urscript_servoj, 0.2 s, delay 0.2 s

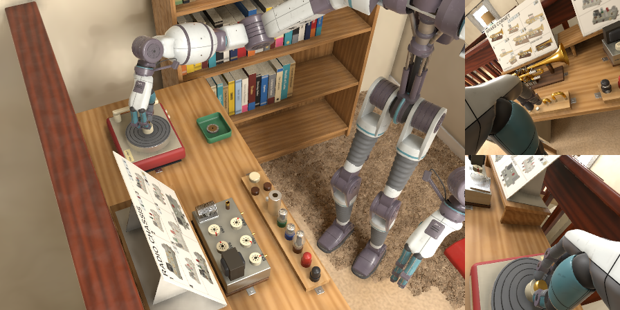R joints 23 45 9 82 61 -76 -34, 643 -609 140, -1 -1 -100, 93 37 -2, 14, tips 21 39 153, 34 73 154, 8 73 153. L joints 61 78 -71 125 43 -58 58, 555 356 213, 0 0 -100, -100 0 0, 119, tips 21 14 152, 30 -130 154, 6 -130 154. Torso joints 569. Base. Camera 1369 478 1404, -48 -45 -75, -68 73 0
servoj([0.4020, 0.7833, 0.1510, 1.4235, 1.0601, -1.3251, -0.5966]) # right
rq_move(226) # right
set_thumb([0.021, 0.039, 0.153]) # right
set_index([0.034, 0.073, 0.154]) # right
set_middle([0.008, 0.073, 0.153]) # right
servoj([1.0620, 1.3585, -1.2349, 2.1826, 0.7585, -1.0161, 1.0207]) # left
rq_move(0) # left
set_thumb([0.021, 0.014, 0.152]) # left
set_index([0.030, -0.130, 0.154]) # left
set_middle([0.006, -0.130, 0.154]) # left
set_torso([0.569])
set_base([0.000, 0.000, 0.0000])

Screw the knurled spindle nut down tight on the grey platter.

servoj([0.3291, 0.6416, 0.2076, 1.6416, 0.4332, -1.3350, 0.2576]) # right
rq_move(254) # right
set_thumb([0.023, 0.053, 0.149]) # right
set_index([0.032, 0.066, 0.152]) # right
set_middle([0.008, 0.068, 0.151]) # right
servoj([1.0621, 1.3551, -1.2357, 2.1798, 0.7585, -1.0187, 1.0193]) # left
set_base([0.000, 0.000, -0.0003])
